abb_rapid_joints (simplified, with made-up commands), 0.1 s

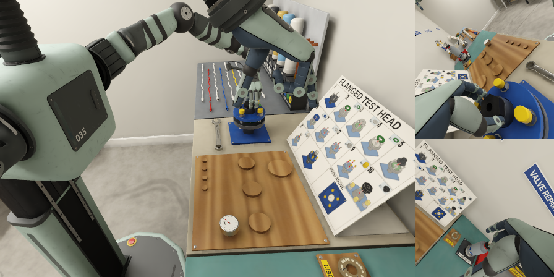R joints 150 21 64 95 71 -20 -18, 510 -104 426, -1 0 -100, 100 1 -1, 61, tips 13 -11 103, 13 89 104, 5 37 62, -9 34 56. L joints 119 49 2 60 -24 -66 -97, 505 440 136, 1 0 -100, -22 97 0, 36, tips 19 -16 105, 19 -65 106, 3 -64 105, -8 -36 47. Torso joints 738. Base. Camera 464 -389 573, -14 79 -59, 99 13 -6
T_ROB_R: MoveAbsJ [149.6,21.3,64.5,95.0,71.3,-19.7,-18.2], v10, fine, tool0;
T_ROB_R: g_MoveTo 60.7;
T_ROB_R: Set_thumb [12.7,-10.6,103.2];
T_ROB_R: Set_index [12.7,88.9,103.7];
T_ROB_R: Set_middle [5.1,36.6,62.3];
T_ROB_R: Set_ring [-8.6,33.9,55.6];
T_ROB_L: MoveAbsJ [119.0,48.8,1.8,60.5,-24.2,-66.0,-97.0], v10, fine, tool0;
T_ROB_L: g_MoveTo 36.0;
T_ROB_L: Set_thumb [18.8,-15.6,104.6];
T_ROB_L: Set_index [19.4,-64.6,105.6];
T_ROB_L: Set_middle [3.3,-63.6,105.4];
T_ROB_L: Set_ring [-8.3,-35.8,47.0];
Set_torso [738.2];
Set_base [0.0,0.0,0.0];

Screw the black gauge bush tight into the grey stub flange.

T_ROB_R: MoveAbsJ [150.0,21.6,64.8,95.7,71.6,-19.7,-17.7], v30, fine, tool0;
T_ROB_R: g_MoveTo 60.6;
T_ROB_R: Set_thumb [12.7,-10.6,103.3];
T_ROB_R: Set_index [12.8,88.0,104.2];
T_ROB_R: Set_middle [5.0,36.7,62.3];
T_ROB_R: Set_ring [-8.3,33.6,55.9];
T_ROB_L: MoveAbsJ [112.3,47.3,6.1,51.9,-28.6,-77.4,-102.6], v400, fine, tool0;
T_ROB_L: g_MoveTo 19.5;
T_ROB_L: Set_thumb [14.0,-48.0,92.6];
T_ROB_L: Set_index [18.1,-45.6,101.3];
T_ROB_L: Set_middle [4.6,-49.0,99.5];
T_ROB_L: Set_ring [-8.2,-35.1,47.0];
Set_base [0.1,0.0,0.0];
